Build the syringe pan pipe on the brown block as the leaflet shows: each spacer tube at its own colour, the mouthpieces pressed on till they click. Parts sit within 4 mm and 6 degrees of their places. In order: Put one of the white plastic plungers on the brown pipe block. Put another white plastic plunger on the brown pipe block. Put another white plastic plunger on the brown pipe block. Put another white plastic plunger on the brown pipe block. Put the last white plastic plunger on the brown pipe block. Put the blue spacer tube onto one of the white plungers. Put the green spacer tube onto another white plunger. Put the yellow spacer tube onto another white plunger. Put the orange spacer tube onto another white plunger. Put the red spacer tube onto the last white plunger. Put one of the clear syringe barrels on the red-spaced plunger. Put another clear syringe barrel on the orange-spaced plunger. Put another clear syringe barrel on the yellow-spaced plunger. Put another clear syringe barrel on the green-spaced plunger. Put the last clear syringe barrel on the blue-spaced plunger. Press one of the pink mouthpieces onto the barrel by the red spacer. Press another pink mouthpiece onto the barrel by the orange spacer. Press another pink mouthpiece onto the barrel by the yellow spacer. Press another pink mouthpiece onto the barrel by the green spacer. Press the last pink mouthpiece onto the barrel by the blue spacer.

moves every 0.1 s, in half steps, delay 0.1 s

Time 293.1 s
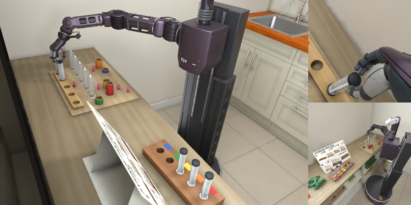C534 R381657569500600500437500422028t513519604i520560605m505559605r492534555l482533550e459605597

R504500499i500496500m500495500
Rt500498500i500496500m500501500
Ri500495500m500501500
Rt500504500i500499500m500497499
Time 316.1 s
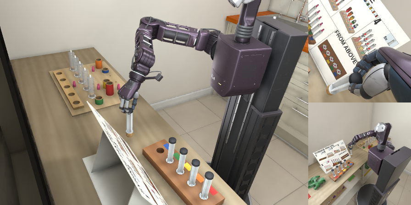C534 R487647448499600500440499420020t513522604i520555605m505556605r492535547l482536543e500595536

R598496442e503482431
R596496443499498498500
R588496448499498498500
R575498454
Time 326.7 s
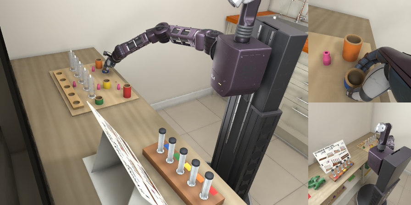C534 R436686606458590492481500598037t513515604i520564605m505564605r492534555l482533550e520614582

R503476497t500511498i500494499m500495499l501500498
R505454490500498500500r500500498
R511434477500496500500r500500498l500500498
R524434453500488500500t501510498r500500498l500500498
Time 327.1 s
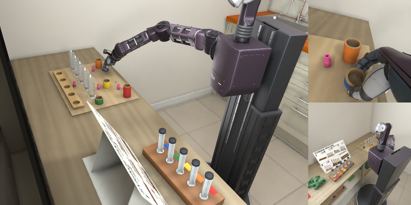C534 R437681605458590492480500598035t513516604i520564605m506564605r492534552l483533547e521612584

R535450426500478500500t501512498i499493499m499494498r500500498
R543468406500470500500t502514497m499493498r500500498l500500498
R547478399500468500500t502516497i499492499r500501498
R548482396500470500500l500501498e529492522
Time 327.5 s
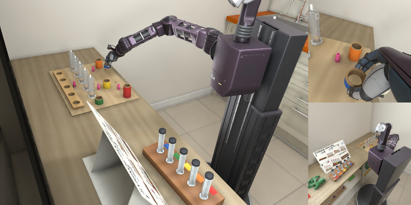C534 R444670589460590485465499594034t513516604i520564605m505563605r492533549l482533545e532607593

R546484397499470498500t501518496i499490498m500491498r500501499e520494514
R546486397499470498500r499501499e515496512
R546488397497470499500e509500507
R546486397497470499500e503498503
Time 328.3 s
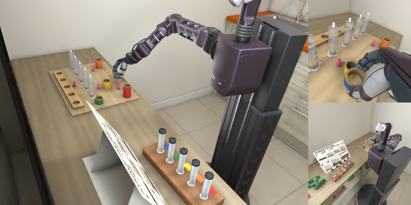C534 R464664547469590470429499571034t513517604i520563605m505563605r491535547l482535543e533605594

R544486397499470498500e469492477
R546486397499470498500e466490476
R546484397498470501500e461490467
R546484397500470500500e454486461
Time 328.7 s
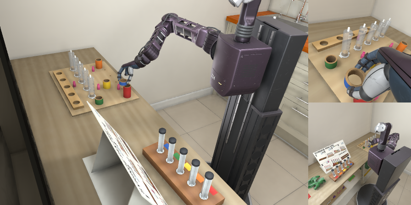C534 R472661528476591465417500556034t513517604i520563605m505563605r491536547l482535543e528603590

R546484397500470500500e451490452
R546486397499470498500e450486450
R545486399499470498500e452488441
R544484397500470500500e450482435
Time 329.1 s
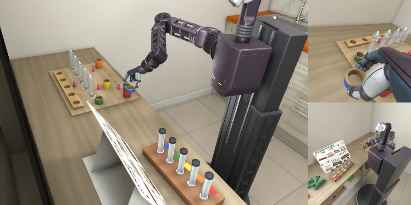C534 R482658507484591461407500538034t513517604i520563605m505563605r491536547l482535543e517601580

R546484397498470501500e452470417
R546484397500470500500e455466414
R546484397500470500500e461462408
R545484399499472498500e471460404
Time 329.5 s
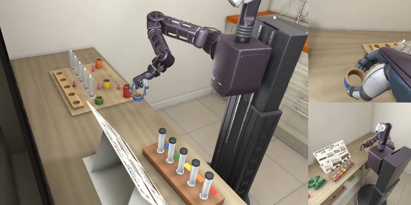C534 R492655485493591458401500517034t513517604i520563605m505563605r491536547l482535543e507595563

R547484399499472498500e477466404
R546484397500470500500e482478407
R546484397498470501500e488486411
R546484397498470501500e493488413
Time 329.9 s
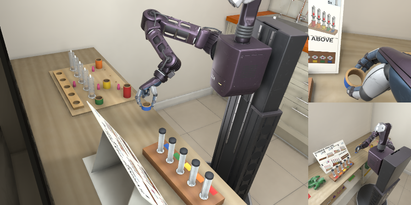C534 R502652464502591458400500496034t513517604i520563605m505563605r491536547l482535543e502589543

R546484397500470500500e499488413
R543486404500472500500t500517496e502492423
R542488413500474500500e504498433
R533490431498480501500e502510451
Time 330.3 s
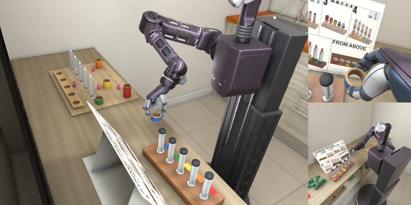C534 R511649444511591459403500475034t513517604i520563605m505563605r491536547l482535543e501586524

R523492452497486499500
R512494473
R505496490500498500500
hold
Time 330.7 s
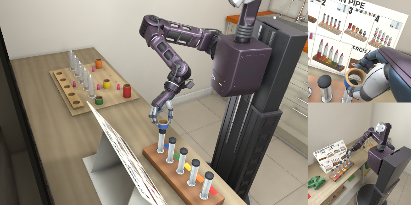C534 R516647433516590460406501465034t513517604i520563605m505563605r491536547l482535543e502587516

R502500499
hold
R502502499
R503510503
R504520505
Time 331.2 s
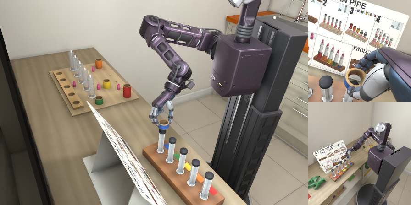C534 R517648433515590460406501465034t512517604i520563605m505563605r491536547l482535543e502587516

R503526503
R502528499
R502534499
R502542499
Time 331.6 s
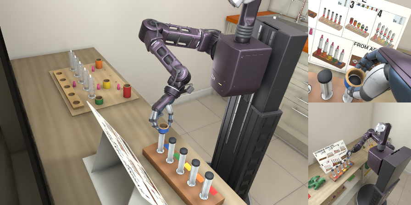C534 R517653433516590460406501465034t512517604i520563605m505563605r491536547l482535543e501591516

R502554499e497538491
R502564499e497542491
R502568499e497550492
R502568499e497552492
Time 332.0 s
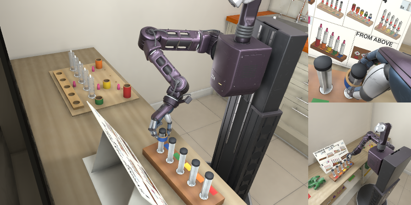C534 R517665433516590460406501465034t512517604i520563605m505563605r491536547l482535543e500599514

R502560499
R502548499
R502534499
R502526499e501530504
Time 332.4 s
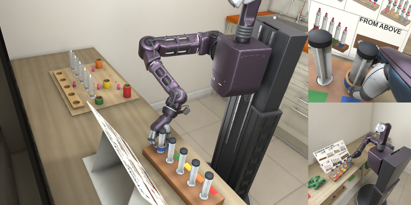C534 R517677433516590460406501465034t512517604i520563605m505563605r491536547l482535543e501609513

Re501522504
R500504500
hold
hold
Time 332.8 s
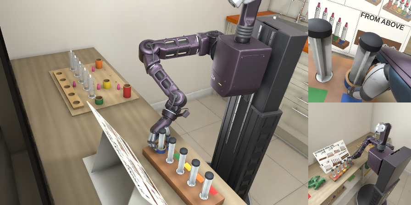C534 R517679433516590460406501465034t512517604i520563605m505563605r491536547l482535543e501614513

hold
Rt501509499i499495500m500496499
R502498499t501500500i500499500m500499500
R502496499t500498500i500502500m500502500
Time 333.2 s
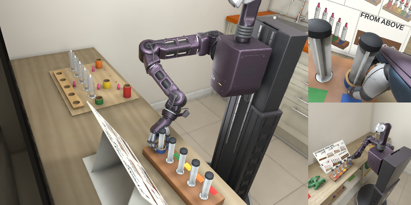C534 R517679433515590460406501465035t513516604i520563605m505563605r491536547l482535543e501613513

R502494499t500497500i500504500m500504500
R502482499t500494500i500506500m500507500r500500501l500500501
R502466499i500505500m500505500r500497503l500500503
R502442499i500502500r500498505l500499503e496452506
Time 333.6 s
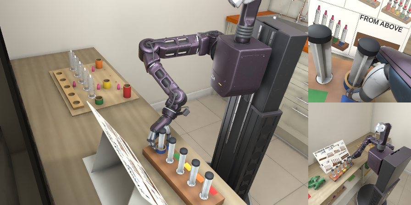C534 R517676433516590460406501465045t513511605i520569605m505569605r491536548l481535544e501612513

R502422499t500499500r500499503l501498505
R502404499r500500502l501498503
R499396503t500498500i500502500m500502500r500500502l501499502e504416518
R487396517l500500502
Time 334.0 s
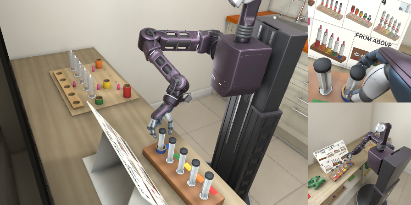C534 R517659434515590460406501465049t513509605i520570605m505570605r491534552l482533548e500601515

R478404533500502500500r500500502
R462420554500508500500r500500502l500500501
R449442567500512500500e508460584
R438462577500514500500e511472596
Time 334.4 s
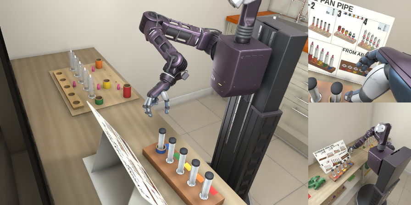C534 R510641442514590459405500469052t513507605i520571605m505572605r492533555l482533550e501586526

R436478582500514500500e514488599
R434486585500514500500e518500598
R436488584502514499500e522504592
R434488585503514501500e527504588
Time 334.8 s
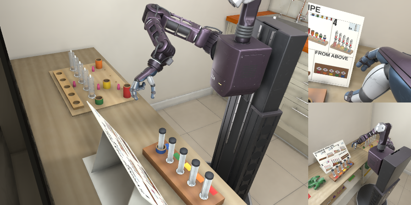C534 R496636459510590458402501478052t513507605i520571605m505572605r492533555l482533550e504583546

R434486585501514502500e532506584
R436486584501514502500e534508577
R434486585500514500500e535510570
R434486585500514500500
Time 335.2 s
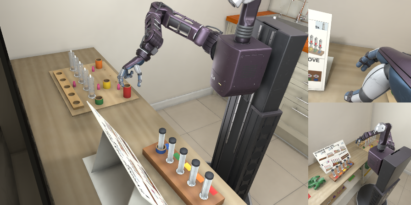C534 R480633480505590457401500489052t513507605i520571605m505572605r492533555l482533550e512585568

R434488583502514499500
R434488583503514501500
R434486585501514502500
R434486585501514502500e528508537
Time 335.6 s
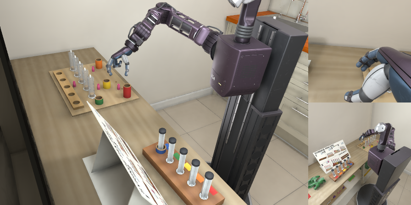C534 R465631497501590457400500499052t513507605i520571605m505572605r492533555l482533550e518588578

R436486584500514500500e522504526
R436490584500514500500e518506521
R436498582501514502500
R437520580501514502500
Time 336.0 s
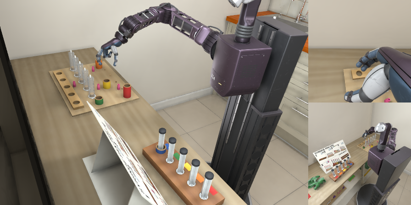C534 R453629513497590457400500508052t513507605i520571605m505572605r492533555l482533550e521589582

R446544570501514502500
R462574549
R476594530
R491606512e490530495
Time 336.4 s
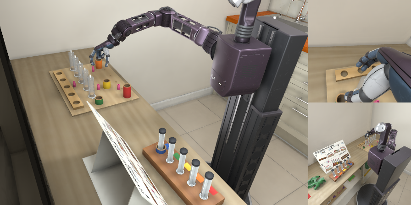C534 R443640526493590457401500515052t513507605i520572605m505572605r492533555l482533550e522594584

R498606501
R503596497500502500500
R504584499
R502560499
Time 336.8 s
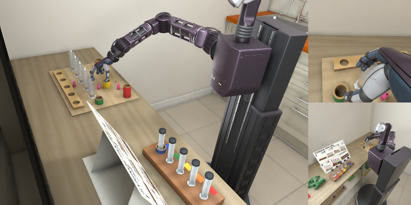C534 R442661527493590457401500515052t513507605i520572605m505572605r492533555l482533550e519601582

R501538497
R501518497
hold
hold
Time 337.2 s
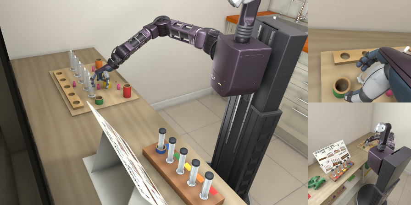C534 R442669527493590457401500516052t513507605i520572605m505572605r492533555l482533550e518605581

hold
R501510491t500503500i500498500m500498500
R500522481t500509500i500495500m500496500r500501499l500500499
R499536473t500504500i500498500m500498500r500501500l501500500
R498546469t500499500r500500501
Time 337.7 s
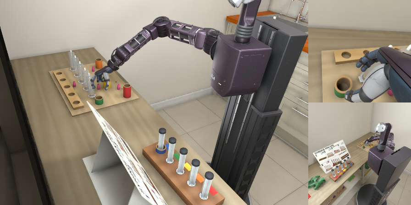C534 R441672525493590457401500516044t513512605i520568605m505569605r492534554l482533550e516607578

R498548475l500500501
R500540487t500504500i500495500m500495500
R502526495t500505500
R502514499i500495500m500495500
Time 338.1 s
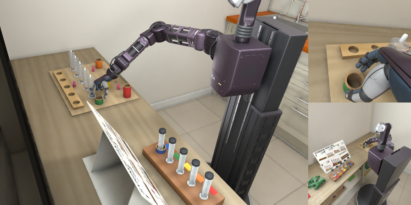C534 R441681521494590457401500516045t513511605i520568605m505568605r492534556l482533550e514612575

R502504499t500504500i500495500m500495500
Rt500499500i500495500m500495500
Rt500503500i500499500m500499500
Rt500512498i499497499m500497499r500500498l501500498
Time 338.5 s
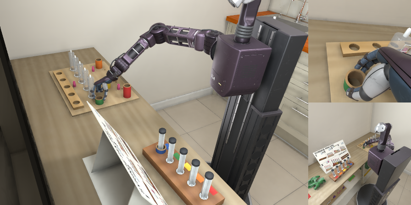C534 R441682521493590457401500516037t513513605i520562605m505563605r492534556l482533550e514613575

Rt501520496i499494499m500495498
Rt501519496i499492499m500493498r500500497l501500498
R502498499t501519495i499490498m500490497l501500498
R501484497t501518496r500500498e501484502
